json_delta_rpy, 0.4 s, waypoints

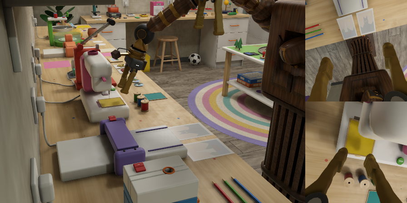R 636 -300 114, 36 -8 -93, -3 -100 8, 35. L 456 -28 363, 0 1 -100, 0 -100 -1, 100. Camera 906 747 497, -32 -87 -38, -94 34 1

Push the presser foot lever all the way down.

{"right": {"position": {"x": -1.6, "y": 12.3, "z": 19.6}, "rotation": {"roll": -3.7, "pitch": -0.3, "yaw": -1.4}}, "left": {"position": {"x": 0.5, "y": 0.3, "z": -0.3}, "rotation": {"roll": -0.1, "pitch": -0.1, "yaw": 0.0}}}
